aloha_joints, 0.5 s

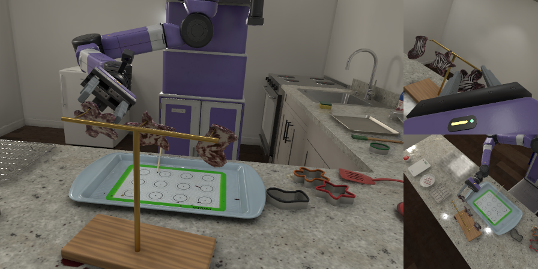R joints 80 78 -103 120 -19 -28 -126, 938 -106 255, 97 23 -6, 21 -73 64, 58. Torso joints 492. Camera 1455 114 398, -94 -6 -33, -8 99 6
[1.404, 1.358, -1.801, 2.090, -0.334, -0.496, -2.202, 0.53, 0.492]

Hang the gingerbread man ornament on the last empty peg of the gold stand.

[1.395, 1.336, -1.796, 2.064, -0.355, -0.480, -2.200, 0.46, 0.492]
